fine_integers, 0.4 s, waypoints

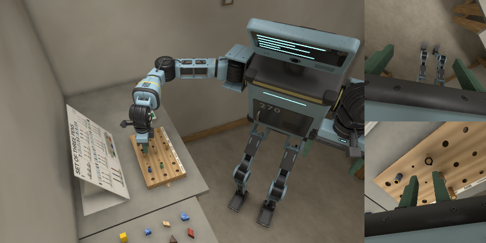R 513 -469 110, 0 0 -100, -85 -53 0, 27. L 484 193 413, 0 0 -100, 0 -100 0, 110. Base. Camera 1069 91 988, -61 -40 -68, -53 85 -2
51320,-46940,11019,27473,-15217,-73,2678,48350,19298,41254,31391,9,-12,11000,0,0,0

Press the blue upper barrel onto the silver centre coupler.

56801,-41689,8773,27490,-15216,-27,2678,48360,19318,41234,31385,9,-18,11000,-6,-13,-1
